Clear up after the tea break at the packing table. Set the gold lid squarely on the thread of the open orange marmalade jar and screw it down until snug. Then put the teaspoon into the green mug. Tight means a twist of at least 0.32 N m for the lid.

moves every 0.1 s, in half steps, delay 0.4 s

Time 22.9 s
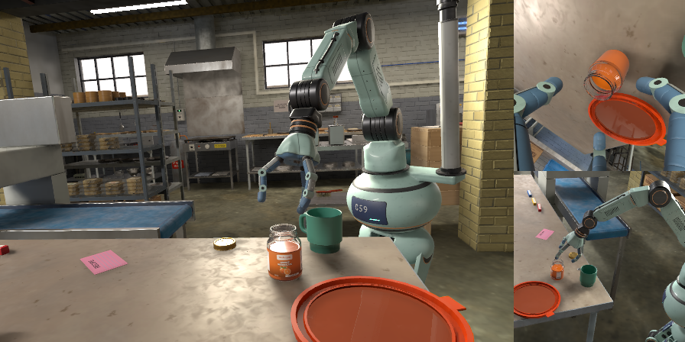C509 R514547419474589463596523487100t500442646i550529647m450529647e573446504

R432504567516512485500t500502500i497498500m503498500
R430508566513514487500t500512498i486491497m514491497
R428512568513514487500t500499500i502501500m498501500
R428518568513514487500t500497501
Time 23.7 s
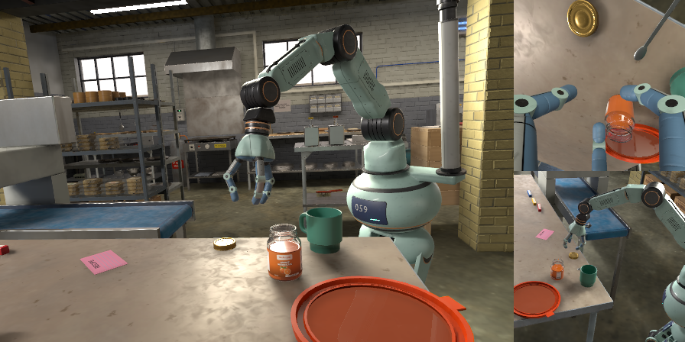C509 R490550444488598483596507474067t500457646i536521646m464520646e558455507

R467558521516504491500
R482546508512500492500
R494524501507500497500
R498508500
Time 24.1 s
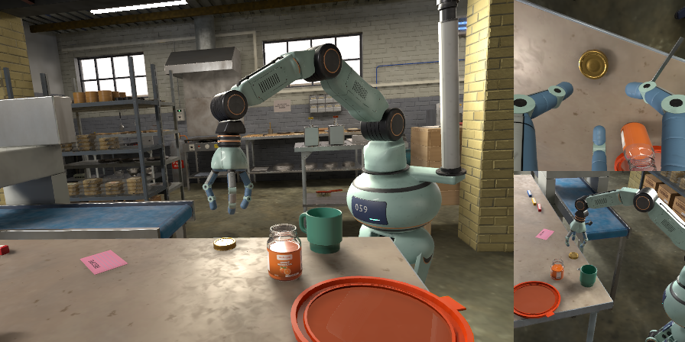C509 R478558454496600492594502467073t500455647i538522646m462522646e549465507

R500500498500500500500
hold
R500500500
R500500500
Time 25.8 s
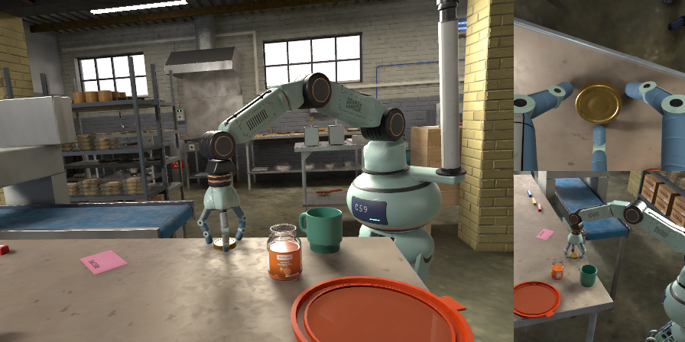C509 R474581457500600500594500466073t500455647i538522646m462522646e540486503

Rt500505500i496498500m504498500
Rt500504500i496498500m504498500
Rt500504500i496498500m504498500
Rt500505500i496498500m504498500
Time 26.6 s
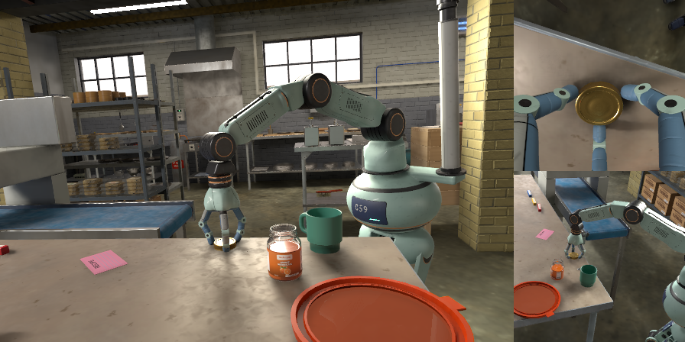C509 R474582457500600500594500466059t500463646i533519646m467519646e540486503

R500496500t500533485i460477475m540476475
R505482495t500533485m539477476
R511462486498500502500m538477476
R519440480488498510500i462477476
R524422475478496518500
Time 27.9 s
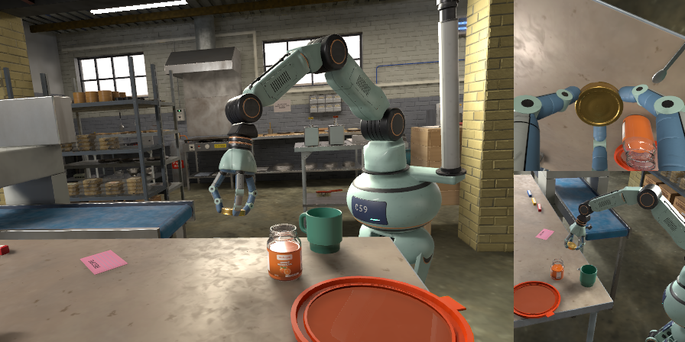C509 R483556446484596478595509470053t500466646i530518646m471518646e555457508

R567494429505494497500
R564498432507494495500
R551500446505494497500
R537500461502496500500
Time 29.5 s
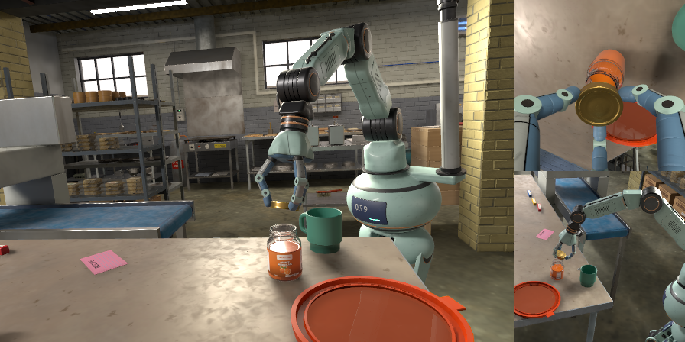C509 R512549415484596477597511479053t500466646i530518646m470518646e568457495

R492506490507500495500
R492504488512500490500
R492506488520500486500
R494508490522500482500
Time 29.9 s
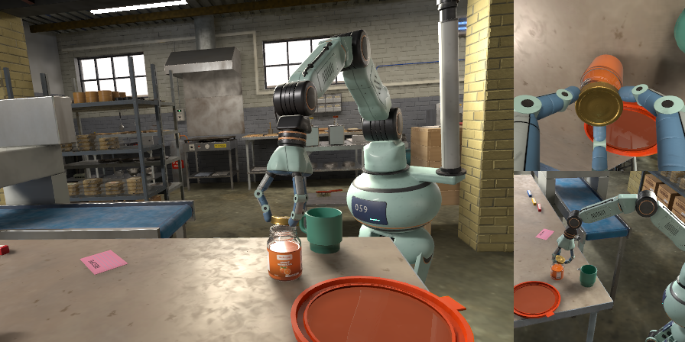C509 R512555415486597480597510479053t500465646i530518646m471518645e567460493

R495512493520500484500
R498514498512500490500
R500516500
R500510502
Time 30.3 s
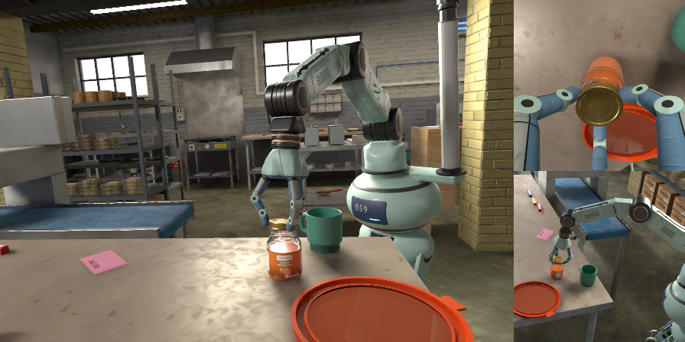C509 R510556413494600492598504480053t500465646i530518646m471518645e562476486

hold
hold
hold
R500516498m537475477
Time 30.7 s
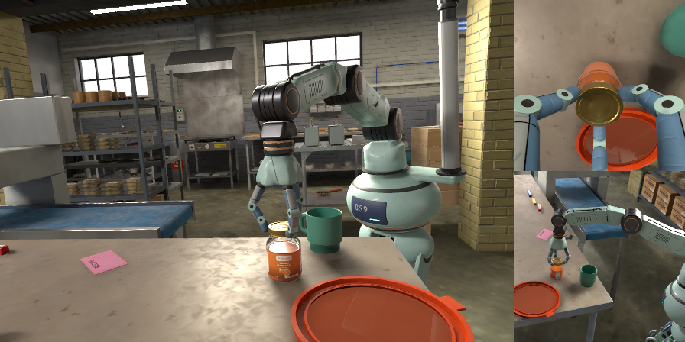C509 R510558412500600500598500480053t500466646i530518645m470518645e560484483

R500524498500502500500
R500524500500518500500
R500524500500540498500i462477477m539477476
R498524500500564498500
R498524500500582498500
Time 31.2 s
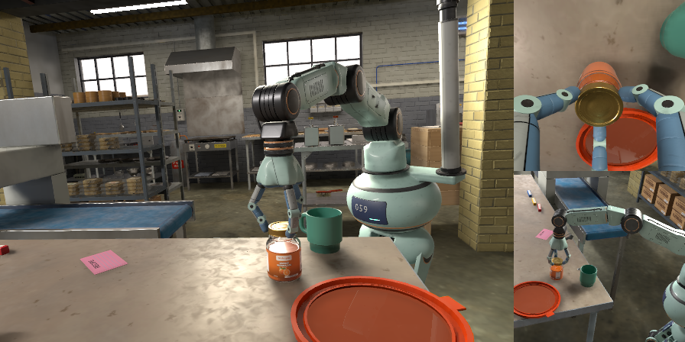C509 R510559413500600500598500480053t500466646i529518645m470518645e560484483

R500524500500590498500
R500524500500594498500
R500524500500594498500
R500524500500592498500
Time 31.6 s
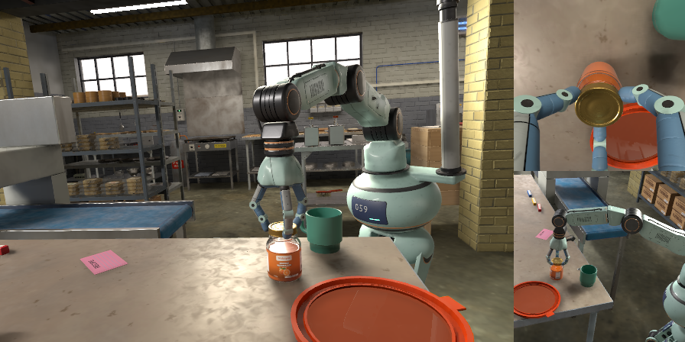C509 R510559413499600500585500447053t500466645i530518645m471518645e560484483

R500524500500592498500
R500524500500592498500
R498524500500594498500
R498524500500594498500
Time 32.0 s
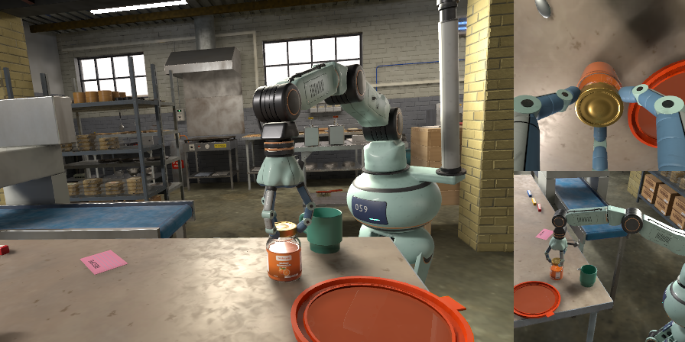C509 R510559413499600500541500409053t500466645i530518645m471518645e560484483

R500524500500594498500
R500524500500592498500
R500524498500592498500
R500524498500594498500
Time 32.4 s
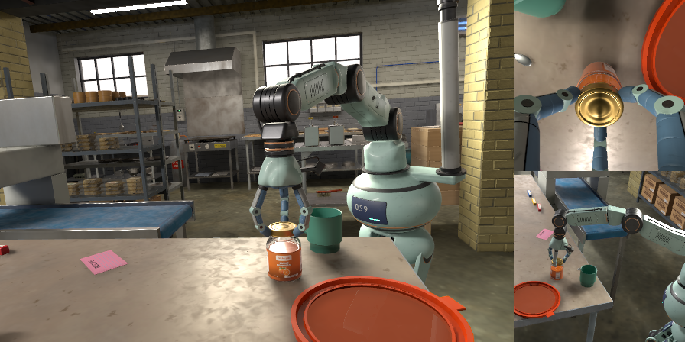C509 R510559413499600499474499403053t500466645i530518645m471519645e560484483

R500524500502592498500
R498524500502592498500
R498524500500594498500
R500524500500594500500
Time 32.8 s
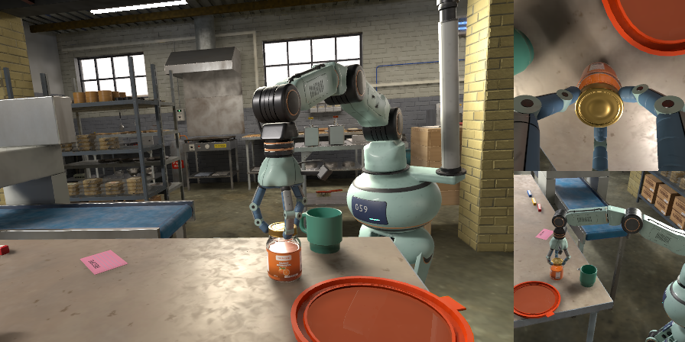C509 R510559413500600499419499442053t500466645i530518645m471519645e560484483

R500524500500592500500
R500524498500592498500
R500524500502592498500
R498524500502594498500
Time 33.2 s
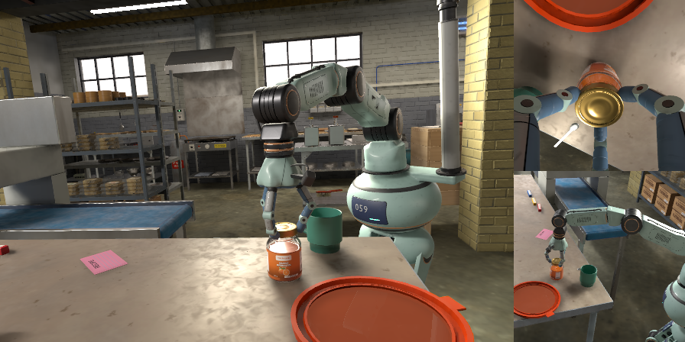C509 R510559413500600500400500507053t500466645i530517645m471519645e560485483

R500524500500592498500
R500524500500590498500
R500524500502574498500
R500522500502554498500
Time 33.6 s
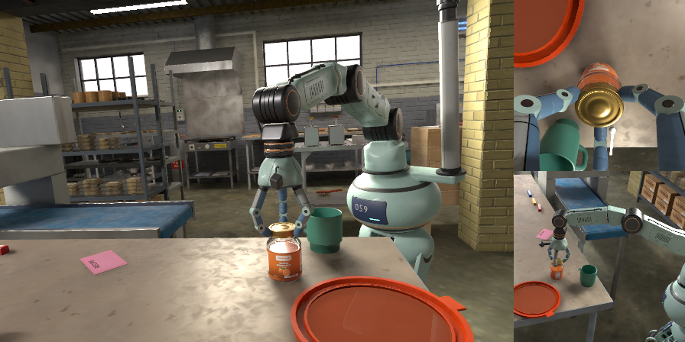C509 R510559413500600499427500568053t500466645i530517645m471519645e560484483

R500522500500530498500
hold
hold
R500504500
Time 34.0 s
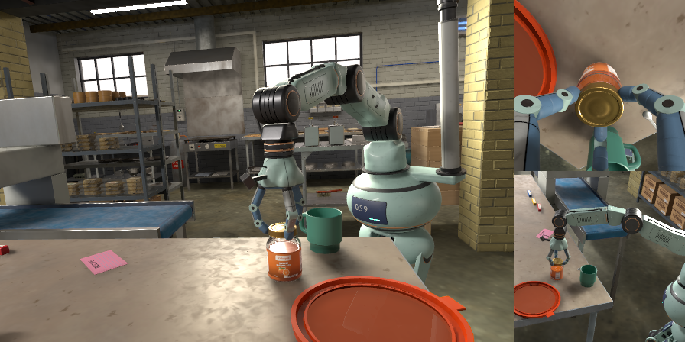C509 R510559413500600499480500598053t500466645i530517645m471519645e560484483

R500482500502498500500
R503446503500486500500
R510412510498472500500
R521400523500462500500
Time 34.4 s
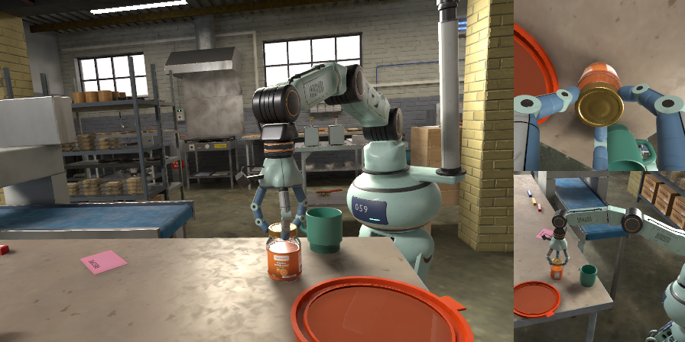C509 R510559413500600499493501600053t500466646i530517645m471519645e560484483

R531404534500456500500
R542418548500454500500
R554440561500456500500
R562462569500456500500
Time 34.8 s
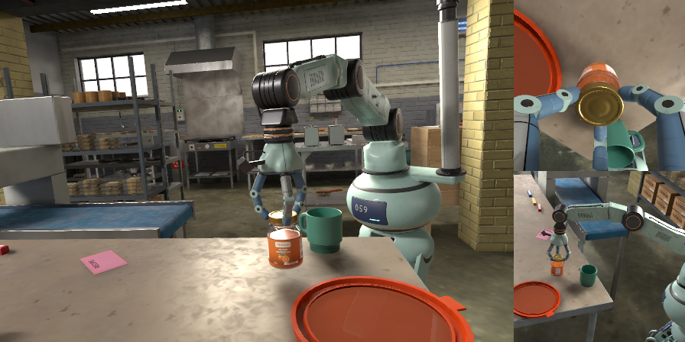C509 R511547414500600500479500598053t500466646i530518646m471518645e562475486

R567478574500456498500
R567492576502456498500
R562500571502460500500
R549502556500468500500
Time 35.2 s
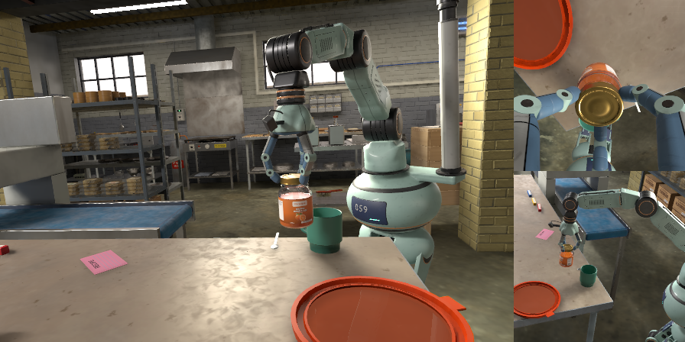C509 R521532425499600499448500585053t500466646i530518646m471518645e572452498

R534500540500476498500
R518500520
hold
hold
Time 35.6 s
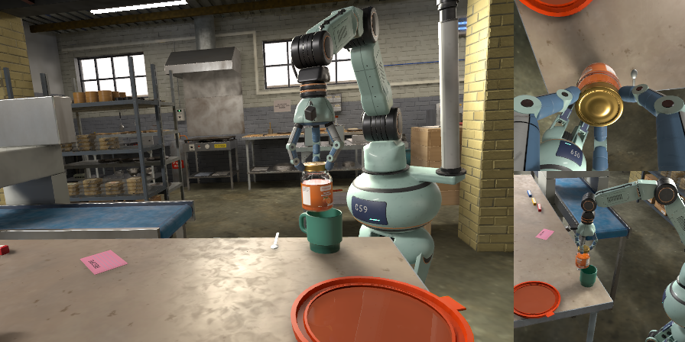C509 R533531439499600499426500567053t500466646i530518646m471518645e579440509

Ri461476476m538477477
hold
R498506502
R495518505
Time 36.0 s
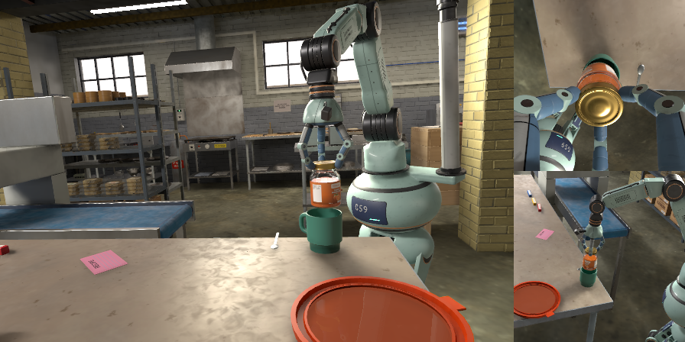C509 R538531445500600500419500559053t500466646i530518646m471518645e582436513

R495532505
R495544503
R498554502
R500556502
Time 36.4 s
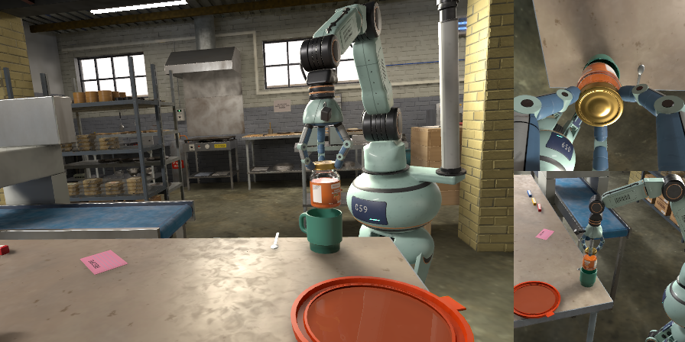C509 R538532445500600500419500559053t500466646i530517646m471519645e582437513

R500552502
R500546502
R500534500
R502524500
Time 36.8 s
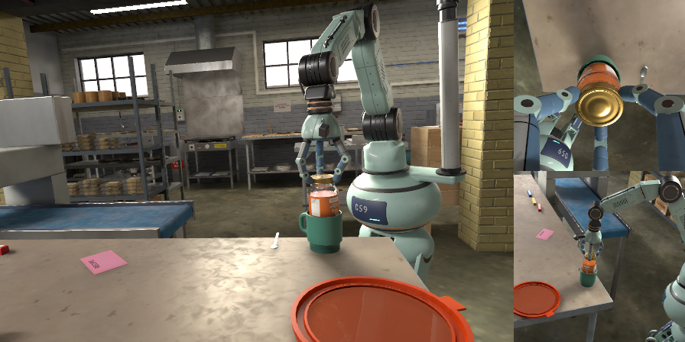C509 R537541445500600500419500559053t500466646i530517646m471519645e580439510

R502516500
R500510500
R500506500
hold
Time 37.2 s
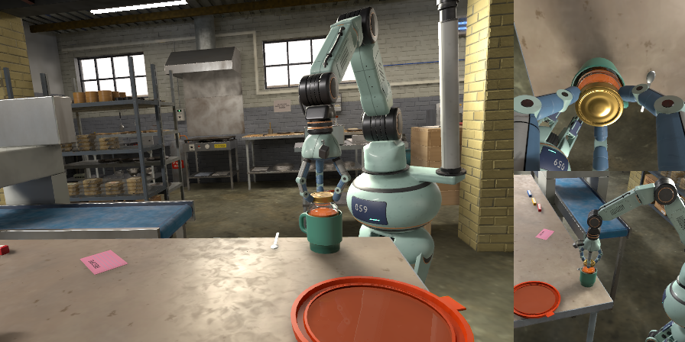C509 R537552445500600500419500559053t500466646i530517646m471519645e577442507

hold
R500506500t500522492i466479484m534479481
Rt500510499i482489495m516489496
Rt500485506i509505506m489504506
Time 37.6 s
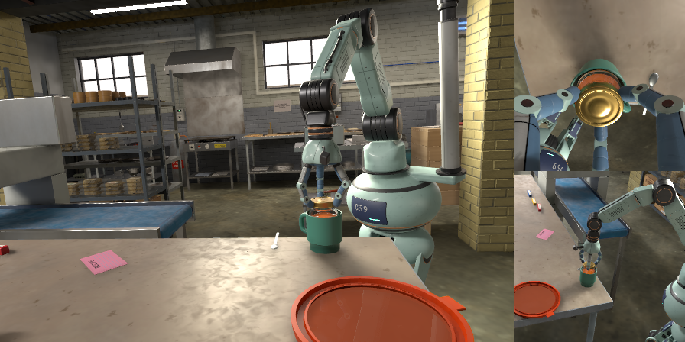C509 R537554445500600500419500559053t500466645i530517646m471519645e577443506

Rt500460503i529517504m467517504
Rt500460501i535521501m461521501
Rt500469495i529517496m469517496
Ri517511495m484509495
Rt500495498
Rt500499500m497502499
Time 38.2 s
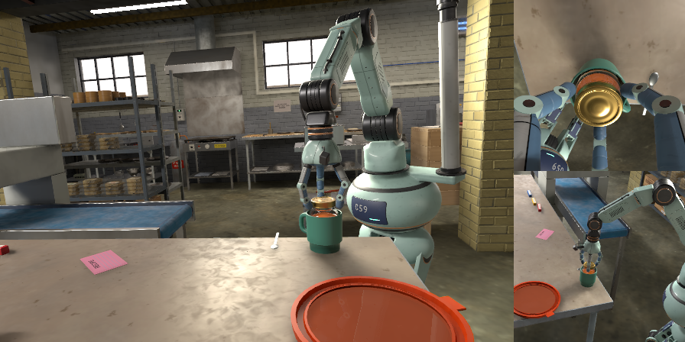C509 R537555445500600500419501559078t500450651i539522651m461523651e577443506

Rt500499500
Rt500499500
R500508500t500512500i490494500m511494500
R500526500
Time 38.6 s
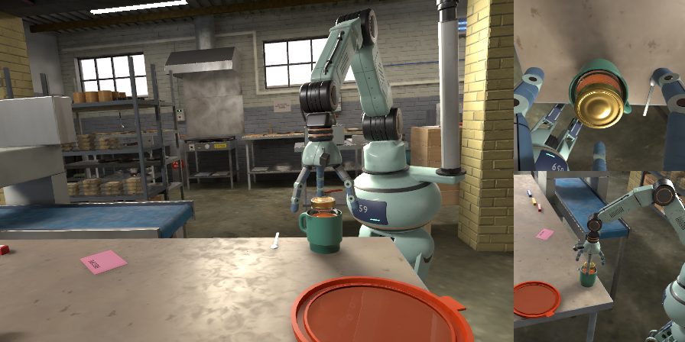C509 R537555445500600500419500559142t500419647i569540647m430540647e576443506

R500550500t500511499i491494499m509495499
R498570500t500503500i501500500m499500500
R500574502t500506502i488493502m511493502
R500562502t500498500i497498500m503498500
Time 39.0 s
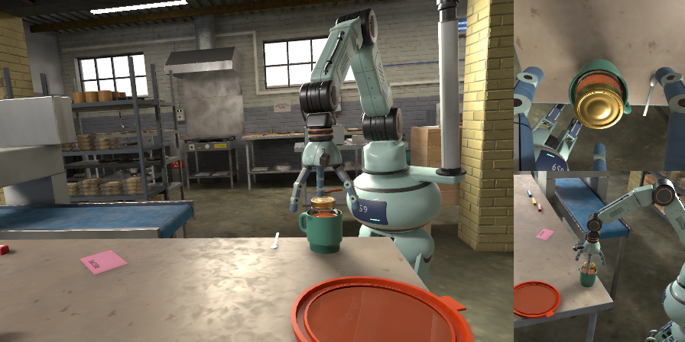C509 R537556445500600500419500559142t500421647i568540647m431540647e576443506

R500544500t500500499
R500532500t500500499
R500524500t500512500i484491500m516491500
R500520500t500516501i478488500m522487500
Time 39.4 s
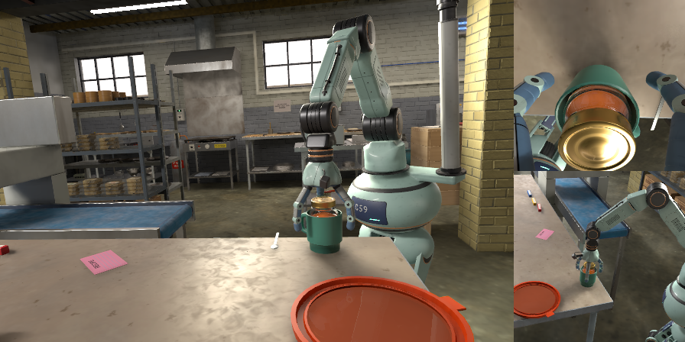C509 R537569445501600500419501559121t500432648i560534647m440535647e573449501

R500518500t500507501i488493501m512493501
R500518500t500506499i494497499m506497499
Ri499499499m503499499
Rt500503499i500500499m502499499
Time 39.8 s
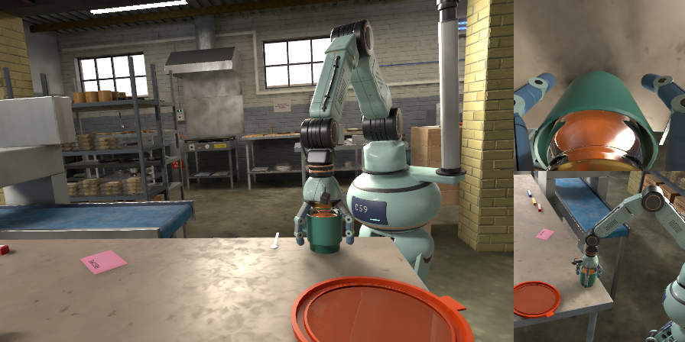C509 R537577445500600500419501559110t500435647i554531647m446531647e571453498

R500518500t500499500i501501500m500500499
R500520500t500497500i503502500m499501500
R500524500t500492500i509505500m493504500
R500530500502500500500t500487500i516509500m486508500
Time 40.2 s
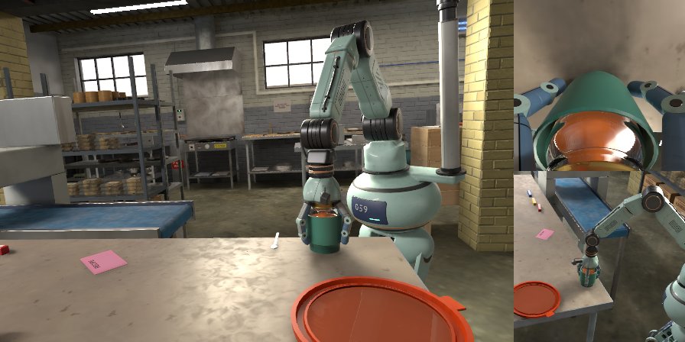C509 R537577445500600499419501559083t500447647i540523647m457524647e570453498

R500534500502504500500t500486500i516509500m485509500
R502538500502510500500t500491500i513508499m487507499
R502542500502518500500i507504499m491505499
R500544500502526500500m494503499
R500544500502532500500i501500500
